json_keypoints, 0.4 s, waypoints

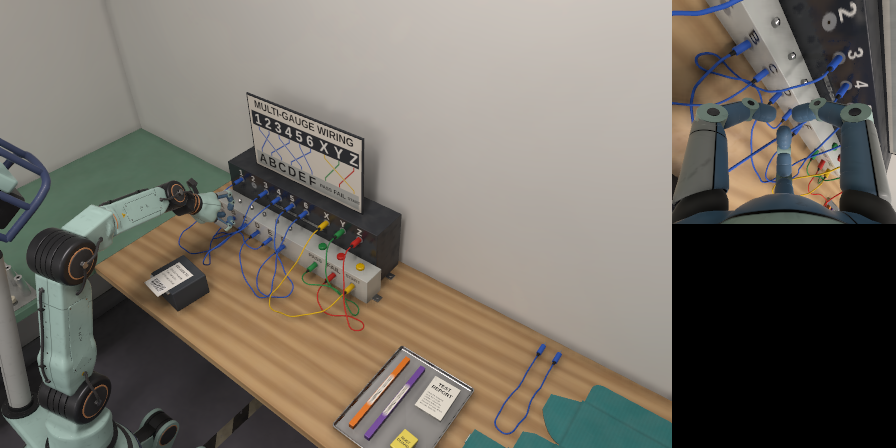R 594 108 156, 72 0 -70, 35 -86 36, 20, tips 0 -18 133, 16 9 133, -16 9 132. Base. Camera -170 -959 1186, 58 49 -65, 63 -78 -3
{"arm": {"points": [507.7, 107.2, 240.1, 586.5, 124.9, 149.1, 600.8, 90.1, 163.6], "thumb": [0.0, -18.1, 132.7], "index": [15.8, 9.2, 132.7], "middle": [-15.6, 9.1, 132.4]}, "base": [0.0, 0.0, 0.000]}

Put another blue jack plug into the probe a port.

{"arm": {"points": [507.4, 106.8, 240.3, 586.2, 124.8, 149.2, 600.7, 89.4, 163.9], "thumb": [0.0, -18.3, 132.7], "index": [16.1, 9.7, 132.6], "middle": [-16.2, 9.1, 133.1]}, "base": [0.8, -25.7, 0.000]}
